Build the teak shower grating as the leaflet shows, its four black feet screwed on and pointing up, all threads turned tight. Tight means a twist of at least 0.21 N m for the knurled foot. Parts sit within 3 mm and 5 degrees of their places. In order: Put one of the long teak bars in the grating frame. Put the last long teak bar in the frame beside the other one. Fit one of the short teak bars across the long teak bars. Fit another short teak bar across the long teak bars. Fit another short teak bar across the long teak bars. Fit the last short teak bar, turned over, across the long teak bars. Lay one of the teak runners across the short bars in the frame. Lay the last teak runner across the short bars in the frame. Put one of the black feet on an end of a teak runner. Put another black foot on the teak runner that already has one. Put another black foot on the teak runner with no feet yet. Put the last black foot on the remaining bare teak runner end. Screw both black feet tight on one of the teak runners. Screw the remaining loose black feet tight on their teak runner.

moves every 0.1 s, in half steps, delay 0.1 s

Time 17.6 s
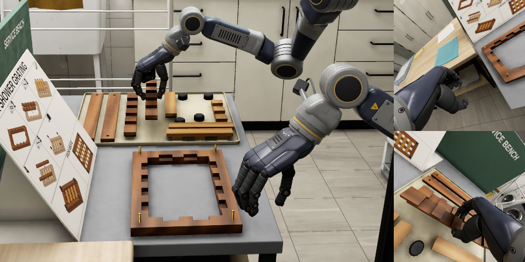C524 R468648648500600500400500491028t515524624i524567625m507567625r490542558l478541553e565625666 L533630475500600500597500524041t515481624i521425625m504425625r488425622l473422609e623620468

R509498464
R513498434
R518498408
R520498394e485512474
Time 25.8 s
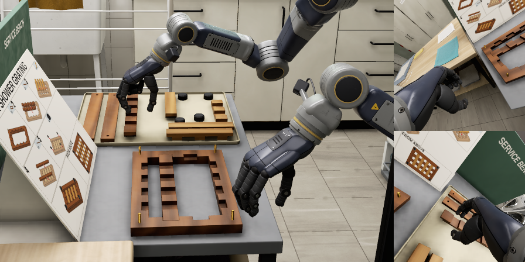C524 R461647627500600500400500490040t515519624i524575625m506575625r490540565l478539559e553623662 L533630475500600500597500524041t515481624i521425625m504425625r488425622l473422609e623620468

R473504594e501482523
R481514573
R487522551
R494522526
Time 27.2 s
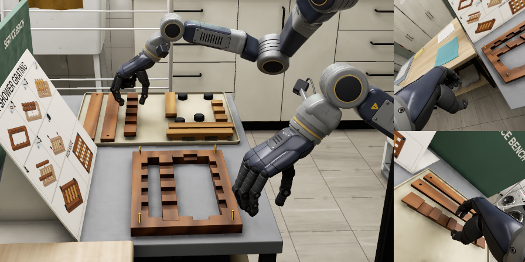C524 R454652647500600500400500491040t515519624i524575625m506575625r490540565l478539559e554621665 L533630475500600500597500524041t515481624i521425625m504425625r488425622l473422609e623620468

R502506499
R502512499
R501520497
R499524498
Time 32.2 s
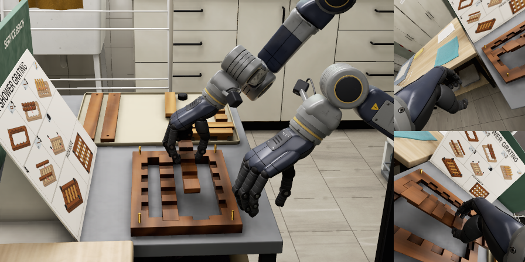C524 R499649548500600501401500490028t515524624i524568625m506568625r490542558l478542552e537626623 L533630475500600500597500524041t515481624i521425625m504425625r488425622l473422609e623620468

R513526479498498501500
R506518493
R503508501
R503502501
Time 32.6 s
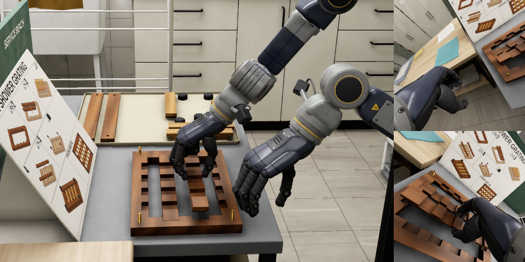C524 R501654544499600500401499489028t515524624i524568625m506568625r490542558l478542552e538627622 L533630475500600500597500524041t515481624i521425625m504425625r488425622l473422609e623620468

hold
hold
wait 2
R502498504
R500498506
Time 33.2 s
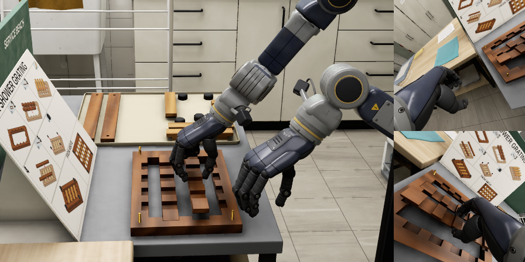C524 R501654544499600500401499489028t515524624i524568625m506568625r490542558l478542552e538628622 L533630475500600500597500524041t515481624i521425625m504425625r488425622l473422609e623620468

hold
hold
hold
R503502503501502502500
R504506505
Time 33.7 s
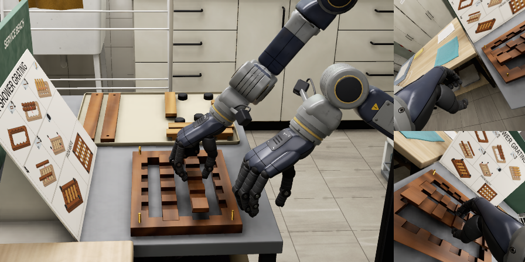C524 R501655544499600500401499489028t515524624i524568625m506568625r490542558l478542552e539628622 L533630475500600500597500524041t515481624i521425625m504425625r488425622l473422609e623620468

R504510505
R502510504
R501512502
R501512502
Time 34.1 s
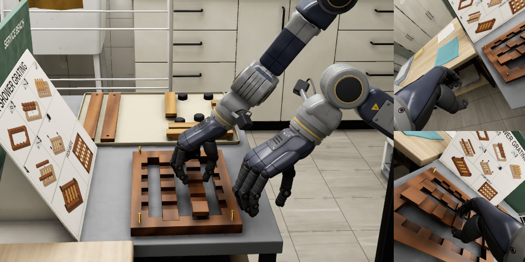C524 R502657545498600501401498490028t515524624i524568625m506568625r490542558l478542552e540629622 L533630475500600500597500524041t515481624i521425625m504425625r488425622l473422609e623620468

R501508502
R501506502
hold
R503500503
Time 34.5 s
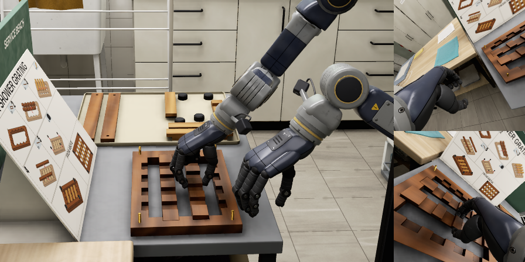C524 R501659545498600501401499490028t515524624i524568625m506568625r490542558l478542552e541629623 L533630475500600500597500524041t515481624i521425625m504425625r488425622l473422609e623620468

R503500503
R503500503
hold
R501500502
R501502502
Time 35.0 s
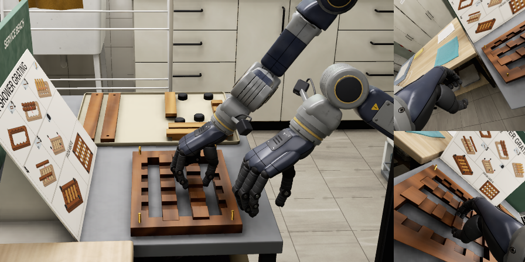C524 R502659545498600501401499490028t515524624i524568625m506568625r490542558l478542552e541629623 L533630475500600500597500524041t515481624i521425625m504425625r488425622l473422609e623620468

R501502502
hold
hold
R502502504
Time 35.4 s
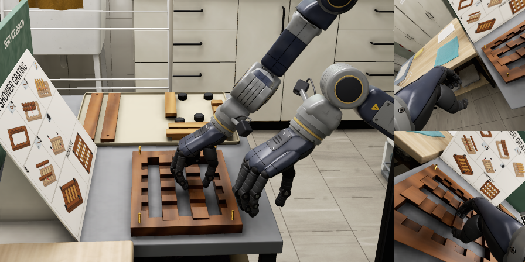C524 R502660545498600501401499490028t515524624i524568625m506568625r490542558l478542552e541630623 L533630475500600500597500524041t515481624i521425625m504425625r488425622l473422609e623620468

R502504504t500505499i500498500m500498499
R501504502t500502500i500499500m500499500
Rt500499500i500501500m500501500
Rt500498500i500502500m500502500
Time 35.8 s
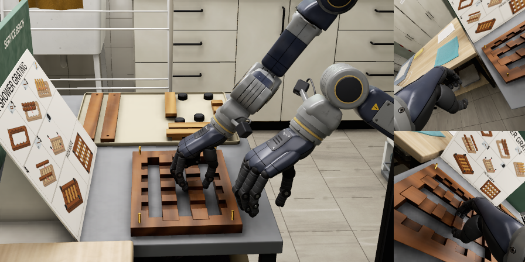C524 R502661545498600501401498490031t515523624i524569625m506569625r490542558l478542552e542630623 L533630475500600500597500524041t515481624i521425625m504425625r488425622l473422609e623620468

Rt500497500i500503500m500503500
hold
Rt500499500i500502500m500503500r500500501l500500501
Rm500503500
R502496504m500504500
R502490504
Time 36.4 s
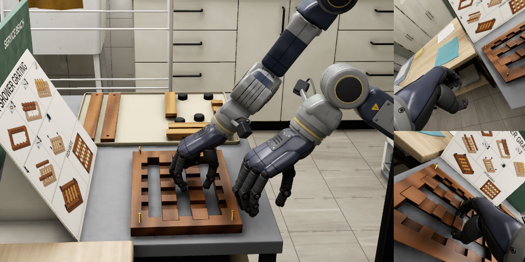C524 R502661545498600501401498490036t515521624i524572625m506571625r490542558l478542553e542630623 L533630475500600500597500524041t515481624i521425625m504425625r488425622l473422609e623620468

R501482502
R501466502i500501500m500499500r500500502l500500501e480486493
R501452502m500499500r500498503
R503448501r500498504l501498503
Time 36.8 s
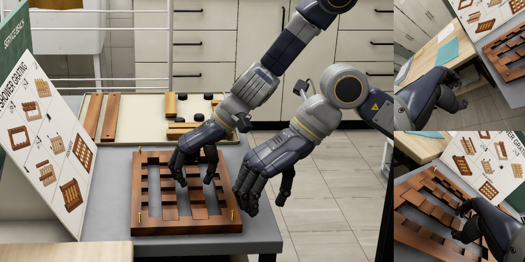C524 R501655545498600501401498490037t515521624i524572625m506574625r490542560l478542554e538628622 L533630475500600500597500524041t515481624i521425625m504425625r488425622l473422609e623620468

R503450501r500498503l501499503
R502462504r500499503
R501476502l500500502
R501488502r500500502
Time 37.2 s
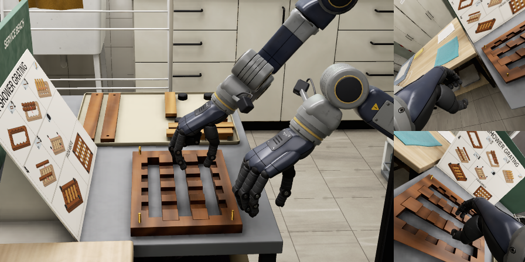C524 R502646545498600501401498490037t515521624i524573625m506573625r490539564l478540557e535625620 L533630475500600500597500524041t515481624i521425625m504425625r488425622l473422609e623620468

Rr500501501
Rr500501501l500500501
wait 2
Rt500496501i499505501m500496498
Rt500487502i497516502m499483487l501499500
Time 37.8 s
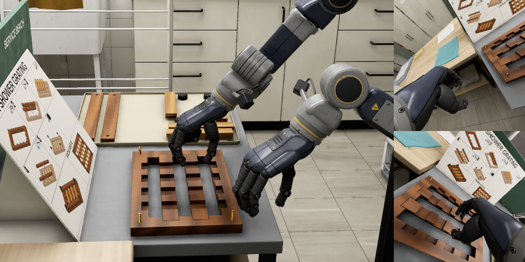C524 R502645545498600501401498490037t514521624i524573625m506573625r490540566l478540559e535625620 L533630475500600500597500524041t515481624i521425625m504425625r488425622l473422609e623620468

Rt501476501i496526500m499472467
Rt501473498i495525497m500477459l501499501
Rt501481497i494516496m501490467
Rm501497486
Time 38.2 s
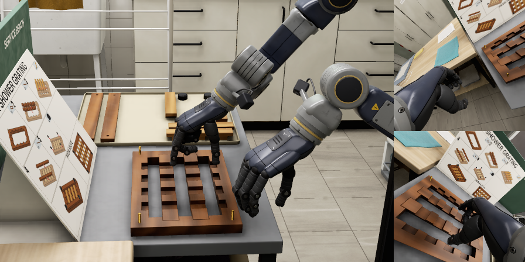C524 R502645545498600501401499490064t515494625i519601625m505544586r490540566l479539559e535625620 L533630475500600500597500524041t515481624i521425625m504425625r488425622l473422609e623620468

Rm501499494
Rm500500497
hold
Rt500501500i500496501
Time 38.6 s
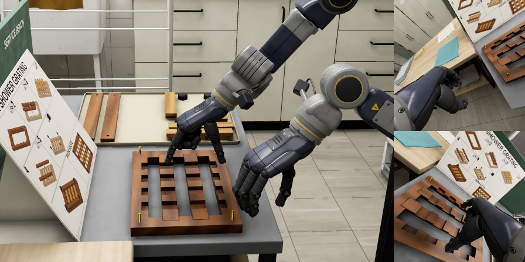C524 R502645545498600501401499490071t516488623i515606623m506543575r490540566l479539560e535625620 L533630475500600500597500524041t515481624i521425625m504425625r488425622l473422609e623620468

R500498515t500509501i500483502
R496498532t499514501i499482502
R492500562t499514501i499486501e518512547
R486500591t500512500i500489500e533520568
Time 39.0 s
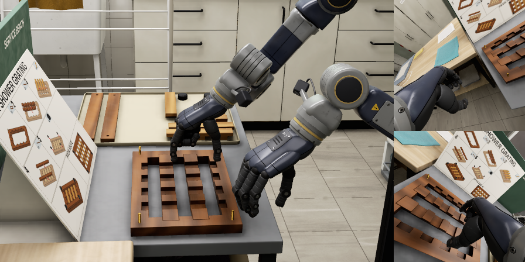C524 R500645551498600501401498490049t515502625i515587626m506543575r490540566l479539560e537627625 L533630475500600500597500524041t515481624i521425625m504425625r488425622l473422609e623620468

R482500607t500512500i500490500e550524577
R483500614t500512500i500491500e563524573
R482500616t500510500e571520565
R482500616502502499500t500502500i500495500m500500499l500500499e574518558
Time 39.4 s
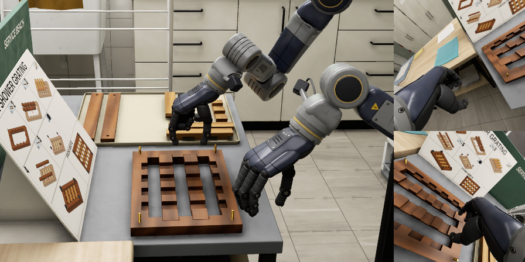C524 R496646576498600500401498490029t515516625i515576626m506543575r490540566l479539560e551632642 L533630475500600500597500524041t515481624i521425625m504425625r488425622l473422609e623620468

R482502616t500498500i500499500l500501500e574514547
R480502617t500499500i500498500l500500501e571510539
R481500619499502498500t500506499i500495499m500500499r500500499l500500499e564504534
R481500619t500504500i500500499m500500501r500500501l500499500e556500529
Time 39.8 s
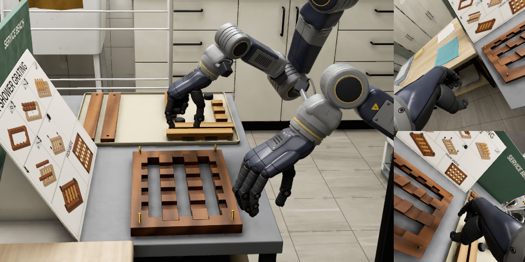C524 R492646601499600500400499491026t515517624i515573626m506543573r490540566l479539560e567635650 L533630475500600500597500524041t515481624i521425625m504425625r488425622l473422609e623620468

R481500619i500502500e547496528
R481500619r500500501l500500501e537492530
R482500616e528488531
R482502616500502500500e523484534
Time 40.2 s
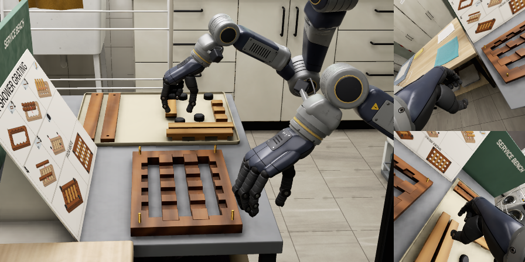C524 R488646626500600500400500491025t515519625i515575626m506543575r490540567l478539560e576633657 L533630475500600500597500524041t515481624i521425625m504425625r488425622l473422609e623620468

R482502616e517482534
R482500616e509478537
R483502614e505476537
R482504607500502500500e501476534
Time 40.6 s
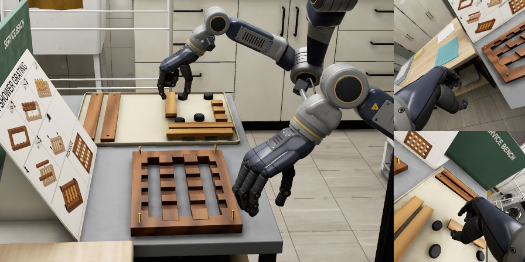C524 R484647651500600500400500491025t515519625i515575626m506543575r490540567l478539560e579628665 L533630475500600500597500524041t515481624i521425625m504425625r488425622l473422609e623620468

R487512588
R492520562
R496522536
R500520515
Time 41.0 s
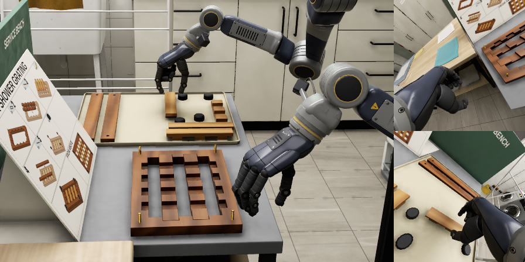C524 R481651666500600500400500492025t515519625i515575626m506543575r490540567l478539560e579626668 L533630475500600500597500524041t515481624i521425625m504425625r488425622l473422609e623620468

R502512504
hold
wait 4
R501498497
hold
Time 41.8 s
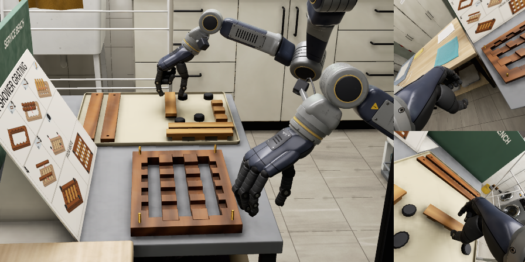C524 R481652667500600500400500492025t515519625i515575626m506543575r490540567l478539560e580627667 L533630475500600500597500524041t515481624i521425625m504425625r488425622l473422609e623620468

hold
R502506499
R501512497
R499520498
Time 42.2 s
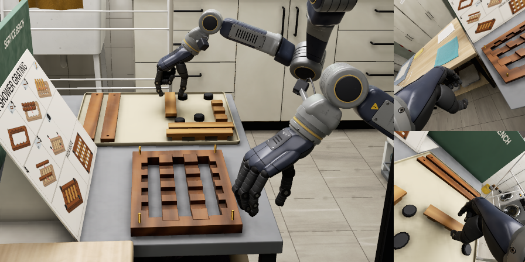C524 R481653666500600500400500492025t515519625i515575626m506543575r490540567l478539560e580627666 L533630475500600500597500524041t515481624i521425625m504425625r488425622l473422609e623620468

R500526500
R502526499
R502522499
R502516499
